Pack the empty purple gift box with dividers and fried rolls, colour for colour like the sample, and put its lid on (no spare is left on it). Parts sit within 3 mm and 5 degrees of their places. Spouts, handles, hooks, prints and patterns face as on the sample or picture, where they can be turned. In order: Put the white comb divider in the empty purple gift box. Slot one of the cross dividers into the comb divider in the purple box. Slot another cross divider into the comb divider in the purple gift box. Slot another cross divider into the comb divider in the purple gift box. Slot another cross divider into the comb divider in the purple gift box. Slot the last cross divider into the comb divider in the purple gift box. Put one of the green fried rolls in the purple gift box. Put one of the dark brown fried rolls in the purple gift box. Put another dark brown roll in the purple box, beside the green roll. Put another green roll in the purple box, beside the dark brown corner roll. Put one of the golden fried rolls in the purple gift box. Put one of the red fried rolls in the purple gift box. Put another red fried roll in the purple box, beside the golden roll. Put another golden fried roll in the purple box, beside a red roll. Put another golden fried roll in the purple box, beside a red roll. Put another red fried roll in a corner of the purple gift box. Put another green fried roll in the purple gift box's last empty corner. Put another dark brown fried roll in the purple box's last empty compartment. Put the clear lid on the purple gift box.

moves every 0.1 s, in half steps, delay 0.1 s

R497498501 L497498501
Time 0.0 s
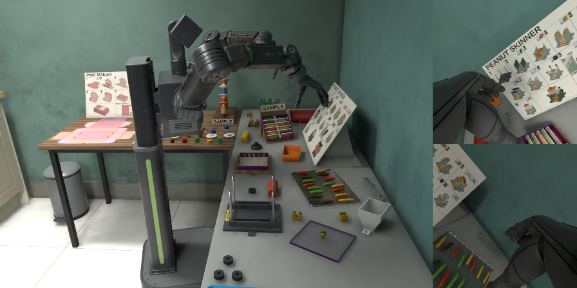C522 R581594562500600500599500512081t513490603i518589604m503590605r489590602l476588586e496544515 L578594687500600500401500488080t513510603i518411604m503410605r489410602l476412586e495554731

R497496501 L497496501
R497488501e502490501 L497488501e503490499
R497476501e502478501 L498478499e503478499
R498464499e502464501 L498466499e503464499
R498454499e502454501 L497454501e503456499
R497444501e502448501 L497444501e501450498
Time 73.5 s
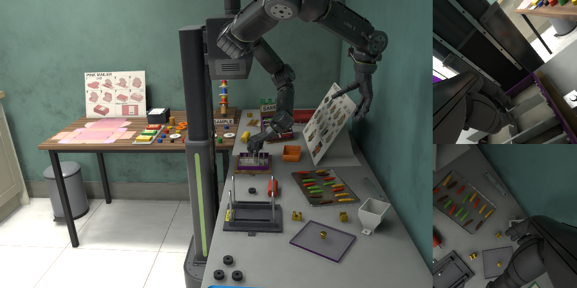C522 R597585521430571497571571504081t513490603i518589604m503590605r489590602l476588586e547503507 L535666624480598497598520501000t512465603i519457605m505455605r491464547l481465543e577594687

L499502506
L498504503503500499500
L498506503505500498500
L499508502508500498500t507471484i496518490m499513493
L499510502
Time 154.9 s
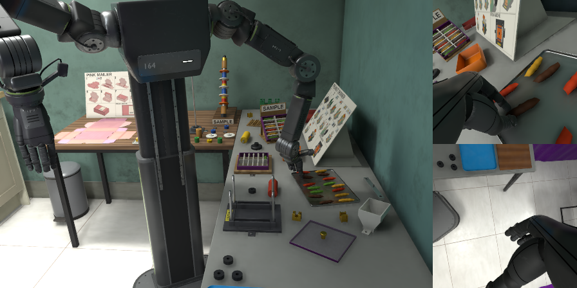C522 R408567425464571560537571439081t513490603i518589604m503590605r489590602l476588586e372486463 L579674581525597495480500402001t513470605i513449605m505463562r492466555l482467550e574560563

Lt500496499i500504499m500500497
Lr500500498
Lm500500498l500500499
hold
Lr500499499
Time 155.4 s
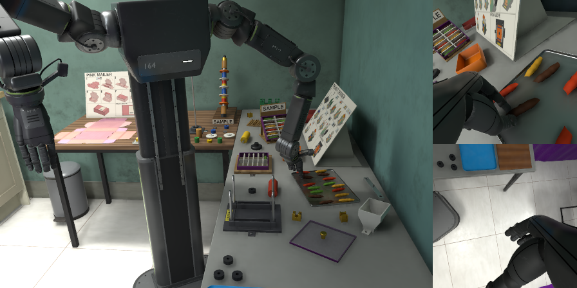C522 R408567425464571560537571439081t513490603i518589604m503590605r489590602l476588586e372486463 L579674581525597495480500402000t513469604i513450605m505463559r492466553l482467548e574560563

hold
L499496502
L499478502
L499456502
L493430508496490503500
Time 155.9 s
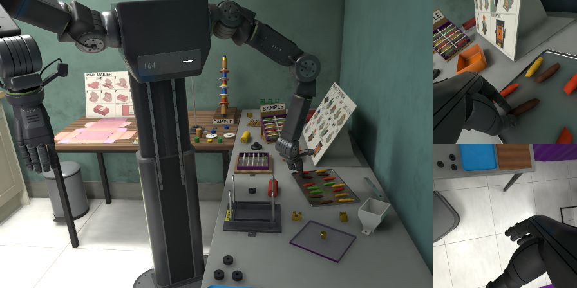C522 R408568425464571561537571440081t513490603i518589604m503590605r489590602l476588586e372486463 L579673581525597495480500402000t513469604i513450605m505463559r492465552l482467547e574559563

L483416514494478506500
L475424520491466511500
L471444523490460513500
L471464523489458515500
L468476524489456515500
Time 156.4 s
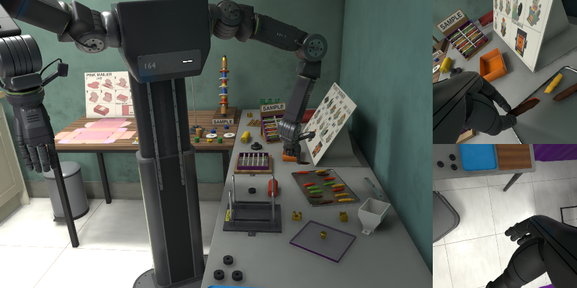C522 R408567425464571561537571440081t513490603i518589604m503590605r489590602l476588586e372486463 L576658584521598495497495400000t513469604i513450605m505463559r492465552l482467547e581544572

L468484524489456515500
L467488525489456515500
L469492526489458515500
L469494526489458515500
L469496526489458515500
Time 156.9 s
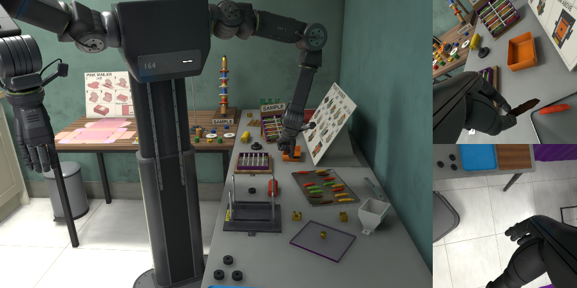C522 R408567425464571561537571440081t513490603i518589604m503590605r489590602l476588586e372486463 L569654589512599492530489405000t513469604i513450605m505463559r492465552l482467547e581537578

L469496526489456515500
L469498526489456515500
L467498525489458515500
L467498525489458515500
L467500525489458515500
